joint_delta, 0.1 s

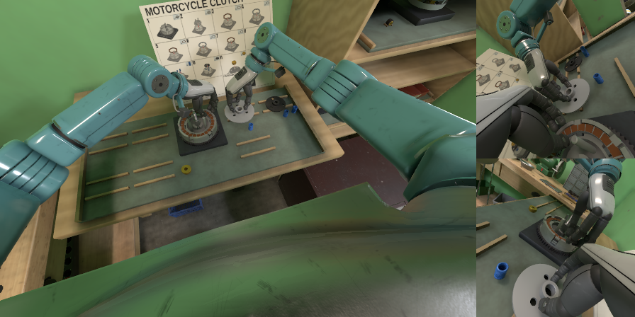R joints 67 16 -50 37 88 -86 -77, 551 -158 40, -16 0 -99, 0 100 0, 16, tips 15 24 124, 16 68 126, 6 43 74. L joints 67 14 -71 79 60 -55 0, 534 -44 80, 3 -5 -100, -52 85 -6, 14, tips 15 -32 124, 24 -61 125, 7 -61 125. Torso joints 354. Base. Camera 113 -19 530, 44 -14 -89, -29 -96 0

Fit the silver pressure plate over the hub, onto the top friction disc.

R500500500500500500500484t500508498i500495498m500500497 L502501501502501498501502t500501500i500500500m500499500 B500500500
